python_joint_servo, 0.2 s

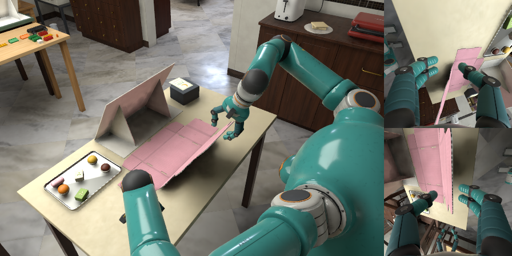R joints 124 44 -67 120 -92 98 102, 417 1 266, 39 1 -92, -92 -3 -39, 40, tips 0 -29 146, 12 28 147, -12 28 147. L joints 83 106 -65 120 -75 53 34, 471 326 158, 30 -30 -91, 95 5 30, 38, tips 0 29 146, 12 -27 146, -12 -27 146. Torso joints 413. Base. Camera 49 659 897, 46 -61 -64, -80 -60 1
right.servo_j([2.160, 0.765, -1.171, 2.101, -1.611, 1.705, 1.780])
right.gripper.move(0.040)
right.move_thumb(0.000, -0.029, 0.146)
right.move_index(0.012, 0.028, 0.147)
right.move_middle(-0.012, 0.028, 0.147)
left.servo_j([1.444, 1.844, -1.136, 2.086, -1.305, 0.917, 0.592])
left.gripper.move(0.038)
left.move_thumb(0.000, 0.029, 0.146)
left.move_index(0.012, -0.027, 0.146)
left.move_middle(-0.012, -0.027, 0.146)
torso.move(0.413)
base.move(0.000, 0.000, 0.000)

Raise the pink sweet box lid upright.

right.servo_j([2.100, 0.760, -1.216, 2.113, -1.695, 1.668, 1.779])
right.move_index(0.012, 0.029, 0.147)
right.move_middle(-0.012, 0.029, 0.147)
left.servo_j([1.444, 1.846, -1.135, 2.088, -1.304, 0.916, 0.592])
left.move_thumb(0.000, 0.028, 0.146)
left.move_middle(-0.012, -0.027, 0.147)
